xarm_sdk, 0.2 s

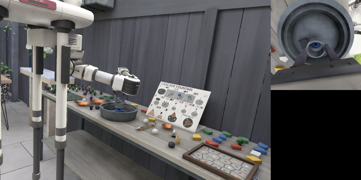R 621 -15 105, 0 1 -100, -100 7 0, 60. Base. Camera -300 -1004 446, 73 67 -17, 69 -72 11
arm.set_servo_cartesian([620.8, -15.5, 105.4, -179.9, 0.3, -94.2])
arm.set_gripper_position(467)
base.move(0.0, 0.0, 0.0)

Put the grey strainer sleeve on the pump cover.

arm.set_servo_cartesian([621.3, -15.5, 91.8, -179.9, 0.2, -94.3])
arm.set_gripper_position(447)
base.move(-0.1, 0.0, 0.0)
